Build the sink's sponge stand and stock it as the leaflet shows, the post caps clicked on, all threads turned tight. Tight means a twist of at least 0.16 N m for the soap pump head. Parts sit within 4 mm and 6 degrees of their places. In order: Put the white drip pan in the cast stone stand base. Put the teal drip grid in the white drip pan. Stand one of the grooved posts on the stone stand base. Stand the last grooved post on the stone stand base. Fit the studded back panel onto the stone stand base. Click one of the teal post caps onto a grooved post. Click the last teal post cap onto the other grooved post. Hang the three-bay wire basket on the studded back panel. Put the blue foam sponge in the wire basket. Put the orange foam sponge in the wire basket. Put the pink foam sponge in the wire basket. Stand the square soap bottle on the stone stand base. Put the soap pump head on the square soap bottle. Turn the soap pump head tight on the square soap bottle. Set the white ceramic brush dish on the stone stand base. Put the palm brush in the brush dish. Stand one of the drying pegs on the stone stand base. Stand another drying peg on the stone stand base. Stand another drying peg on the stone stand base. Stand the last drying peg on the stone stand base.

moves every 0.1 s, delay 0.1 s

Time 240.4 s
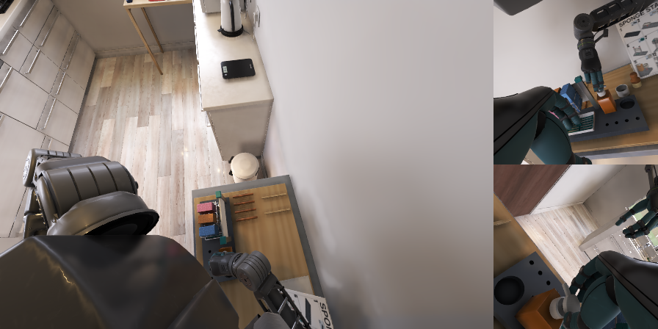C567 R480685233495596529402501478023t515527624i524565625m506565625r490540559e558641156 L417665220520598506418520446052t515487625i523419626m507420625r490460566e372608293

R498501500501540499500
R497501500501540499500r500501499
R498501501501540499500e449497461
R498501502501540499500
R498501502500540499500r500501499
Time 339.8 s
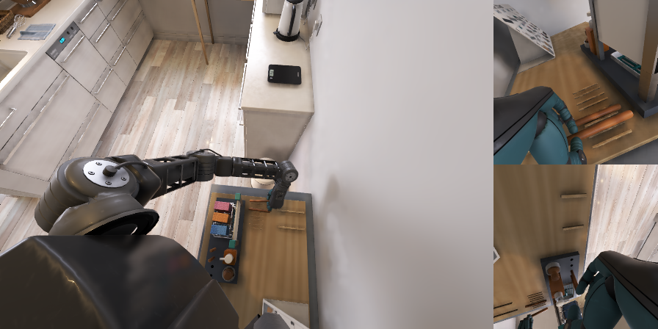C567 R472657166554518582444581519009t518530607i518564608m507544574r490540566e534594090 L526709285479597507506494600001t518466606i519444608m506455562r490457556e456633302

L500473501510491474500
L500471501513491472500
L501470502515490472500
L500470502516490474500
L501471502517491477500
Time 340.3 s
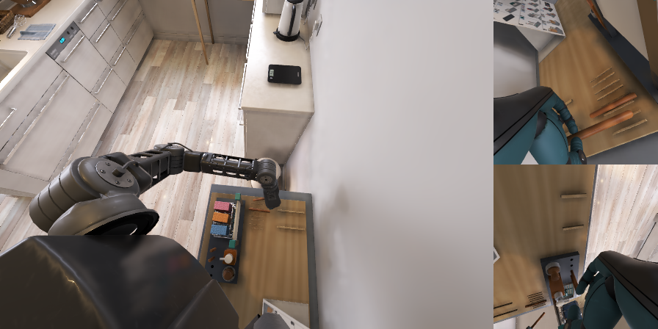C567 R472657166554518582444581519009t518530607i518564608m507544574r490540566e535594090 L528693287525592529482475595001t518466606i519444608m506455562r490457556e427632308

L501473502517491480500
L500476503516491483500e476503484
L499478503515491486500e481507480
L499479503515490489500e486509478
L499480502515489491500e490510475
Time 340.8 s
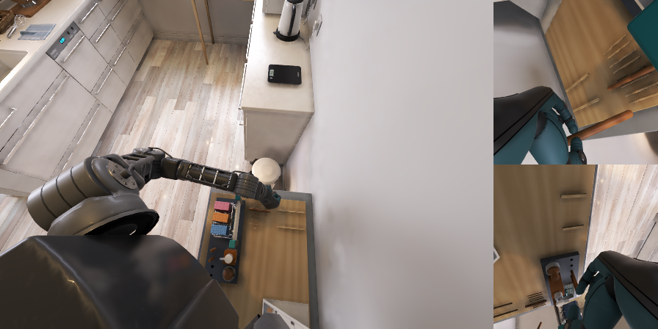C567 R472657166554518582444581519009t518530607i518564608m507544574r490540566e535594090 L529680289545569557458461582001t518466606i519444608m506455562r490457556e412632302

R500500500 L497482502515488492500e493511472
L494483502516487494500
L492484502516485495500
L490485501516485496500
L486487501516484497500
